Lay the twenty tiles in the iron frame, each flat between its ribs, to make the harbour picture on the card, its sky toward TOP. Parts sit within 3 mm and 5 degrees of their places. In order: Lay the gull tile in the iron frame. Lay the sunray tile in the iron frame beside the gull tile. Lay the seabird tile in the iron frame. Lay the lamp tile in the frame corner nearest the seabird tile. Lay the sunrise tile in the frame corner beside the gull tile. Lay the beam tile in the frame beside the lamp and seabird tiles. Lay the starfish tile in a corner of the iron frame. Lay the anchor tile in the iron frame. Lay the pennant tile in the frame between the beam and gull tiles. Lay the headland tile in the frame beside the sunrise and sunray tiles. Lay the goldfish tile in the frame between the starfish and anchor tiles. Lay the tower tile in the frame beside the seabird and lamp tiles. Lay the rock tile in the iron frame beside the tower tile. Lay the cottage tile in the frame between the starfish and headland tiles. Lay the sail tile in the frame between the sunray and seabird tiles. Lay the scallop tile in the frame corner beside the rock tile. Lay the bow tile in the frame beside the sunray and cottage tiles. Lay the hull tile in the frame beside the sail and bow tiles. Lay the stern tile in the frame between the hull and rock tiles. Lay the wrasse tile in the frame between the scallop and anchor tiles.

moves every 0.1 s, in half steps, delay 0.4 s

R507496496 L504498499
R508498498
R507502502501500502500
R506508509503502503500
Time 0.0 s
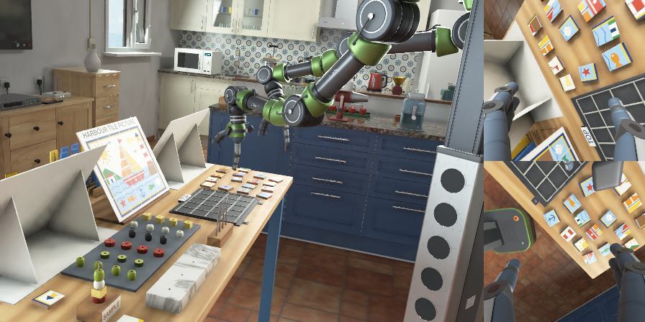C515 R543587686500600500441500581126t500425646i512574647m488574647e602497659 L497606679472588539551548429126t500575645i512426647m488426647e555547600

R505516519506502507500
R505524528508504508500
R508532535511506509500e526568503
R512538542513506511500e534582503
R516542550514508515500
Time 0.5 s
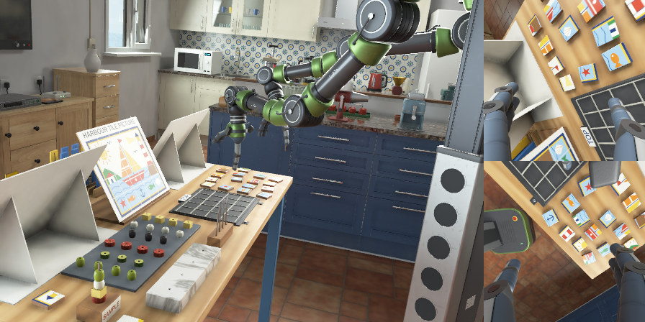C515 R543588687499600501442499581126t500425646i512574647m488574647e602499660 L497606679472588539552548429126t500575645i512426647m488426647e555547600

R521544554517508516500
R525546555519510518500
R532544556522510519500
R542540555522510519500
R550534553524510518500
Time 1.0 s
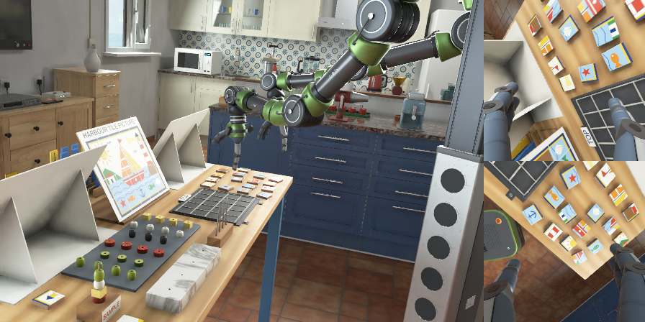C515 R543595695493599508445489583126t500425646i512574647m488574647e608512660 L497606679472588539552548429126t500575645i512426647m488426647e555547600

R557528549524512520500
R564522543524512520500
R570516537524512518500
R574508529523512516500
R577500523523512516500
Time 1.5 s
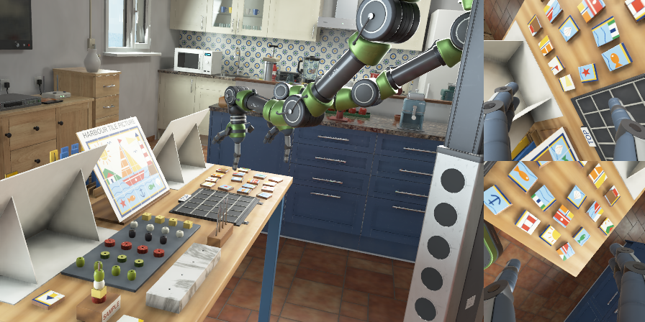C515 R550605709480595525455468584126t500425646i512574647m488574647e621534658 L497606679472588539552548429126t500575645i512426647m488426647e555547600

R575494515523512515500
R573488509520510513500
R568484504520510511500
R563482502517508510500
R553484498515508508500
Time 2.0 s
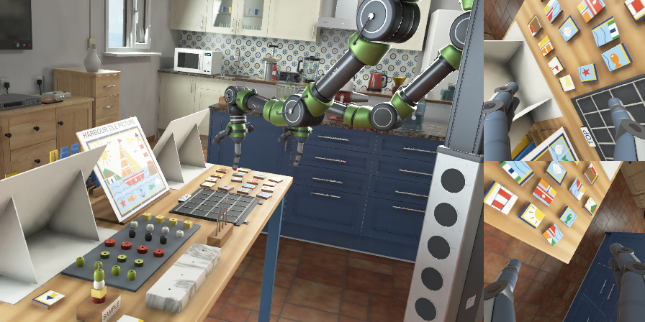C515 R565608717471586543468449580126t500425646i512574647m488574647e639553650 L497606680472588539552548429126t500575645i512426647m488426647e555547600

R545486496510506508500
R532488497507504504500
R522490498505502503500
hold
hold
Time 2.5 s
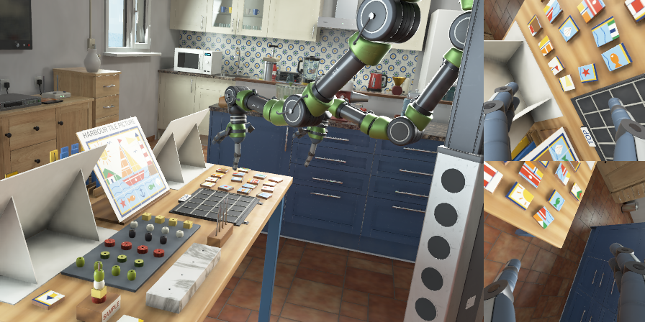C515 R578605718468577555478437574126t500425646i512574647m488574647e653563641 L497606679472588539552548429126t500575645i512426647m488426647e555547600

hold
hold
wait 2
R503498497 L501498498
hold
hold
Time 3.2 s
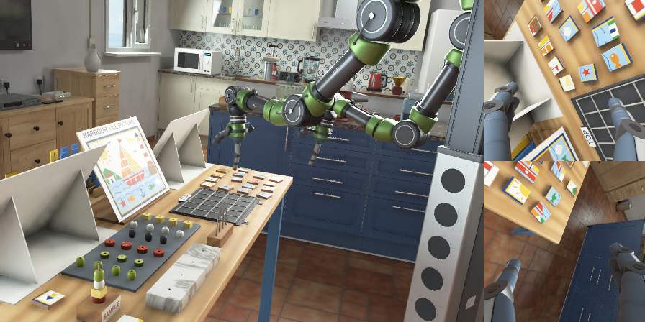C515 R582603718467575558480435573126t500425646i512574647m488574647e657565638 L497606680472588539552548429126t500575645i512426647m488426647e555547600

R501498498
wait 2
R496480507508502508500t500508500i500492500m500492500 L493482512508500506500t500491500i500509500m500509500
R497464511519504516500t500512500i500488500m500488500 L481462528516500512500t500488500i500512500m500512500
R525456499532506526500t500511500i500489500m500489500 L466432549529500521500t500489500i500511500m500511500
R564464476542508532500t500510499i500490499m500490499 L457404562538500527500t500489499i500511499m500511499
R605488444537510527500t500511500i500489500m500489500 L457380562549500536500t500489500i500511500m500511500
R628512421528510517500t500511500i500489500m500489500 L469376546557500540500t500489500i500511500m500511500
